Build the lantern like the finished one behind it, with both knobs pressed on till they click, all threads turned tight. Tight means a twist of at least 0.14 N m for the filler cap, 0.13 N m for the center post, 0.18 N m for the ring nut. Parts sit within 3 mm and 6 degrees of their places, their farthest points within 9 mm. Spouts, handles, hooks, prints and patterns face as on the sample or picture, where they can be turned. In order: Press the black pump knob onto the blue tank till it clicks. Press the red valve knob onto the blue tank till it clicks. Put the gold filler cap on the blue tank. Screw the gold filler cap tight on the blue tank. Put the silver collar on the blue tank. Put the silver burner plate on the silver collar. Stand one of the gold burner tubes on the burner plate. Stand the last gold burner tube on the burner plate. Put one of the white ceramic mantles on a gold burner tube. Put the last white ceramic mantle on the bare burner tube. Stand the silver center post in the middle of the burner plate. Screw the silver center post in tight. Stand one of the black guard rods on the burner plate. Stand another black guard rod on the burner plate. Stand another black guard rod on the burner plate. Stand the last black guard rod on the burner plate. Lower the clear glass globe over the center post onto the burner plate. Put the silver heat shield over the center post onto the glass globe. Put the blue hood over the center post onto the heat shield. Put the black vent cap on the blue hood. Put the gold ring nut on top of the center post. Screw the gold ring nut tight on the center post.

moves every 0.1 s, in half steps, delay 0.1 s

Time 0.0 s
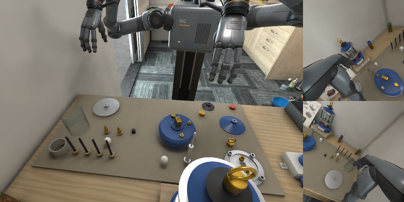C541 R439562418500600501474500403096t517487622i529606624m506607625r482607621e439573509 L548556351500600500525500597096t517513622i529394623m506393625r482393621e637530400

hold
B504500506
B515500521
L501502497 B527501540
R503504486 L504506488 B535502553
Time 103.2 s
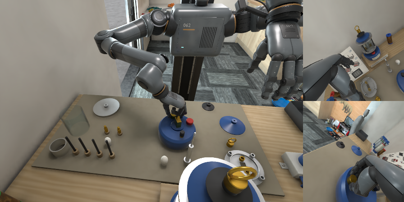C541 R522619363500600500600500491017t511530622i525563624m506562624r486542556e445565431 L571555333500600500508500600096t517513622i529394623m506393625r482393621e651530397

R500500500500508500500
Rt513533486
hold
hold
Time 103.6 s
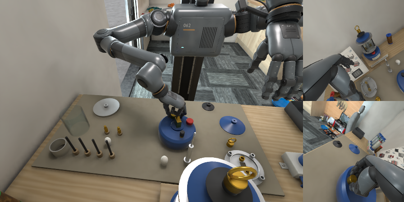C541 R522619363500600500599500486017t511530622i525563624m506562624r486542556e443564433 L571555332500600500508500600096t517513622i529394623m506393625r482393621e651530397

Rt507518495i499492498m500491497
Rt499500500i500499500m500499500
Rt499499500i500501500m500501500
Rt500499500i500501500m500502500
Rt501499500i500502500
Rt501498500i500503500m500503500
Rt503495500i501507500m500506500r500499504
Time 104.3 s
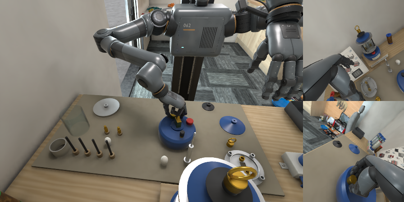C541 R522619363500600500599500486022t511527623i525565624m506565625r486542556e443564433 L571556333500600500508500600096t517513622i529394623m506393625r482393621e651530397

Rt504496500r500499505
Rt504498500i500503500r500498509
Rr500499508
Rt502500501
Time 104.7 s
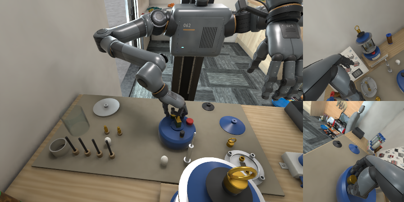C541 R522619363500600500599500485032t515523623i526571624m506570625r487541561e443564433 L571555333500600500508500600096t517513622i529394623m506393625r482393621e651530397

Rr500500507
hold
hold
R500500498500462500500t500501500i500499501m500499500r500501500
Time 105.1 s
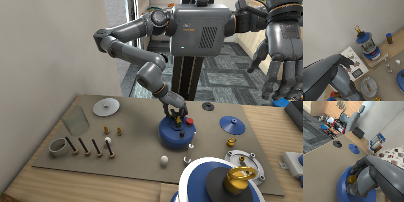C541 R522619363500600500599500485032t516522624i526571624m506571625r487540570e443564433 L571555333500600500508500600096t517513622i529394623m506393625r482393621e651530397

R502500498500424502500t500503500m500497500r500500497
R503500497500408502500t501505499i500499500m500498499r500500496
R504500499502412500500t501516496i499493498m500492498
R502498500502444500500t500501500i500498500m500499500
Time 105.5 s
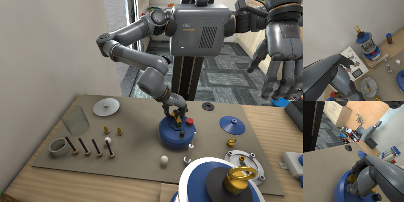C541 R522620363500600499596501529028t517525624i526570625m506569625r487540568e450567424 L571556332500600500508500600096t517513622i529394623m506393625r482393621e651530397

Rm500501501
R503496503500496500500t499496501
Rt500498500i500497500m500498500
Ri499494500m500495500
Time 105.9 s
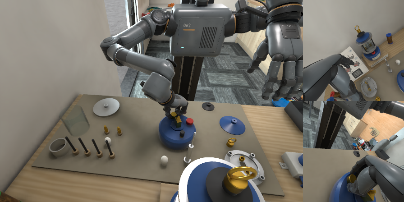C541 R522619363500600500586500552026t517526624i525568625m506568625r487540567e454568419 L571555333500600500508500600096t517513622i529394623m506393625r482393621e651530397

Rt500501500i499494500m500495500
Ri499494500m500495500
Ri500499499m500495500
Rt500502500i500496499m500499500
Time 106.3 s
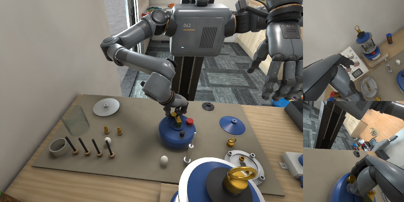C541 R522619363500600500586500552022t517525624i525564626m506563625r487540567e454568419 L571556332500600500508500600096t517513622i529394623m506393625r482393621e651530397

Rt501516496i499490497m500494497r500500498
Rt503528491i499484495m500489494r500500497
Rm500488494r500500497
Rt503527490i499483494m500488494r500500497
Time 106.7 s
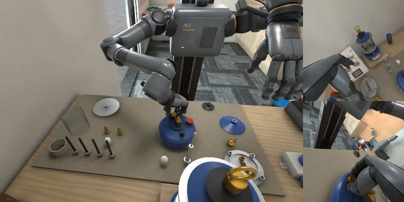C541 R522619363500600500586500552018t517527623i525563625m506561624r487540565e454568419 L571556332500600500508500600096t517513622i529394623m506393625r482393621e651530397

R500500500t503528490i499482494m500487494r500500497
Rr500500497
Rr500500497
R500502500t504526491i499483494m500488495r500500497
R500502500500504500500
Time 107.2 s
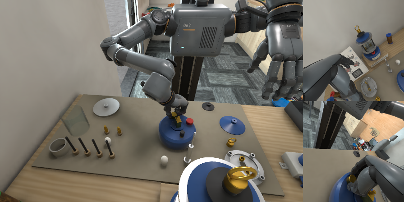C541 R522619363500600500586500552018t516528623i525563625m506561624r487540561e454568419 L571555333500600500508500600096t517513622i529394623m506393625r482393621e651530397

R498502500500528500500r500501498
R498502500500556500500t505530489i498481493m500487494r500501498e466488539
R498502500498568500500t505533487i498480493m500485493
R498502498498568500500t508536484i498479491m500483491r500501499
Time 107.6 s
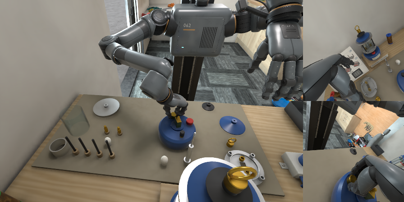C541 R522619363500600500594500533017t514528623i525562625m506561624r487541558e450567423 L571555333500600500508500600096t517513622i529394623m506393625r482393621e651530397

R499502496500554500500i498481492m500482491
R499502494500538500500t512536485r500502499
R497500495500520500500t513536485
R497500495498508500500t515537484
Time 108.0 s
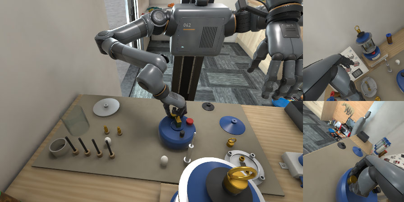C541 R522620363500600501600500495016t510528623i525559624m506562624r487542557e445565431 L571555333500600500508500600096t517513622i529394623m506393625r482393621e651529397

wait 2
Rt512529490i499487495m500486493
Rt504510498i500495499m500495498
Rt500499500i500501500m500501500
Rt500499500i500501500
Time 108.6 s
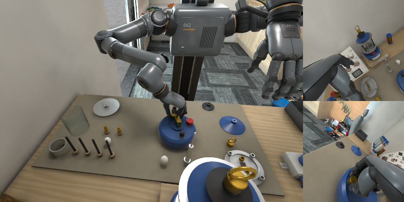C541 R522619363500600500600500493017t510527623i525560625m506562624r486543556e444565432 L571555333500600500508500600096t517513622i529394623m506393625r482393621e651529397

Rt500498500i500502500m500501500
Rt500498500m500502500
Rt502495500i501506500m500505500r500499502
Rt504496500i501508499m500507499r500498504
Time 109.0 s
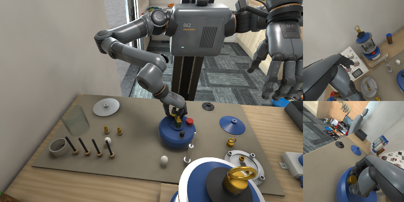C541 R522620363500600500600500492023t510525623i525564625m506565625r486543556e444565432 L571555333500600500508500600096t517513622i529394623m506393625r482393621e651529397

Rt505498501i501508499m500505500r500497507
Rt505500501i500504500m500502500r500499505
Rt503501500i500501500r500497507
Rt502501500i500499500r500499507
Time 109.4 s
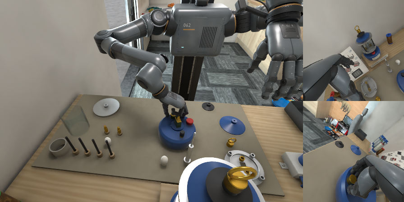C541 R522619363500600499600500492033t514522624i526572624m506571625r487540562e444565432 L571555333500600500508500600096t517513622i529394623m506393625r482393621e651529397

Rt501501500r500500507
Rr500502506
hold
R500498500 L500498500
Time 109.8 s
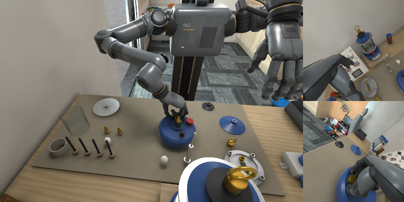C541 R522619363500600499600500492032t516523624i526571624m506571625r487540570e444565432 L571555333500600500508500600096t517513622i529394623m506393625r482393621e651529397

R500480500r500501501 L502482500
R500456500r500500498 L504464499
R494430499500502500500r500500496 L510446498
R483416498500506500500t500497500i500502500m500503500r500499495 L520434496
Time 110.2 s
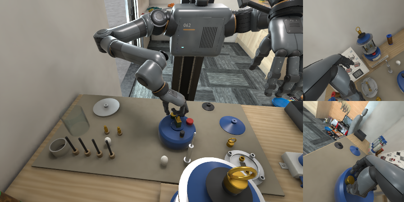C541 R522615363500600500600500492032t516523624i526571624m506571625r487541571e444563432 L572552332500600500508500600096t517513622i529394623m506393625r482393621e650528397

R457422489502516500500t500492500i501508500m500509500e483452522 L531436491
R430440481502528500500t500486500i501513500m500514500e479452535 L537446490
R410464475500534500500t500483500i502517500m500517500 L534462488
R402488475500536500500t500482500i502518500m500517500 L525474492
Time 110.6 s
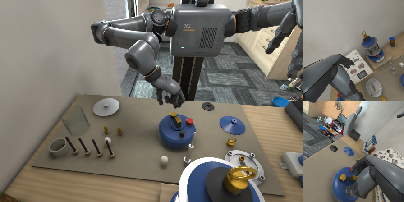C541 R513599360500600500598500480046t516516624i526578625m506579625r487540567e441554437 L578539331500600500508500600096t517513622i529394623m506393625r482393621e650524399

R400500473500538500500m500512500 L514488497
R402500473500538500500
R400500473500536500500
R400500473500536500500
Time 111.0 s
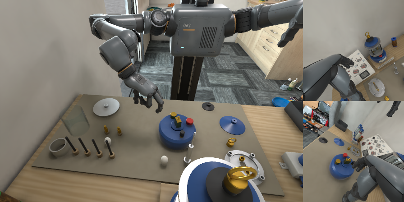C541 R491597355500600500589500453081t516498624i528596625m506595625r487540567e437549446 L581535330500600500508500600096t517513622i529394623m506393625r482393621e651523400

R402502475500538500500
R402500473500538500500
R400500473500536500500
R402500473500536500500e500490508
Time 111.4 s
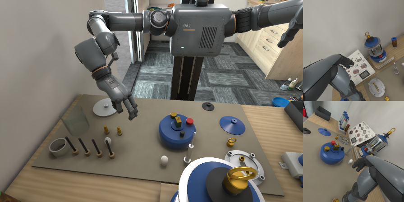C541 R469597349501600500572500431082t516498624i528596625m506596625r487540567e436547451 L581535330500600500508500600096t517513622i529394623m506393625r482393621e651523399

R400500473500538502500
R400500473498538502500
R402502475498538502500
R402502475500536500500 L500500500
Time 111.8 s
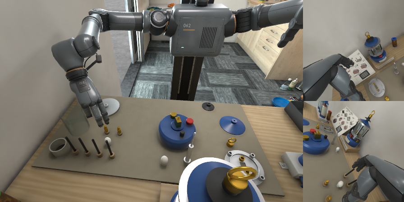C541 R448597343500600500550500413082t516498624i528596625m506596625r487540567e436546452 L581535330500600500508500600096t517513622i529394623m506393625r482393621e651523400

R402498473500536500500
R402500473500538502500
R402502473498538502500
R404508473498536502500
